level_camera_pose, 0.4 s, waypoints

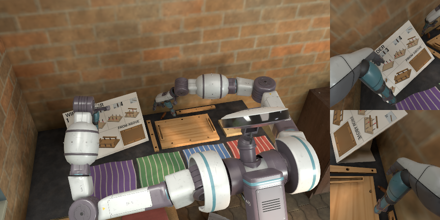R -18 1172 1419, 5 99 13, -91 -1 41, 81, tips 22 -12 152, 21 124 154, 9 54 93. L -363 1015 1123, 0 100 0, 22 0 -97, 119, tips 21 14 152, 30 -130 154, 6 -130 154. Base. Camera 1261, -1 63 77, 100 1 0
R495793605505599513409499541081t500500500i500500500m500500500 L409754531500600500522500403119t500500500i500500500m500500500 B500500500

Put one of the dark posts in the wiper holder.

R495794605505599513409499541059t500516501i500483500
